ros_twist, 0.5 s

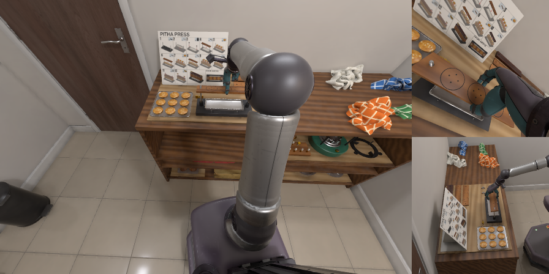R 639 -75 153, -8 2 -100, 97 -21 -8, 55, tips 15 11 124, 24 81 125, 6 80 125, -10 43 56, -22 41 51. Base. Camera 16 141 600, 60 -11 -80, -17 -98 0

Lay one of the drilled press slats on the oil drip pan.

twist: {linear: {x: -0.006, y: 0.000, z: -0.059}, angular: {x: -0.05, y: -0.18, z: 0.00}}
gripper: {position: 0.040}
thumb: {thumb_x: 0.000, thumb_y: 0.000, thumb_z: 0.000}
index: {index_x: 0.000, index_y: 0.000, index_z: 0.000}
middle: {middle_x: 0.000, middle_y: 0.000, middle_z: 0.000}
ring: {ring_x: 0.000, ring_y: 0.000, ring_z: 0.000}
little: {little_x: 0.000, little_y: 0.000, little_z: 0.000}
cmd_vel: {linear: {x: 0.000, y: 0.000}, angular: {z: 0.000}}
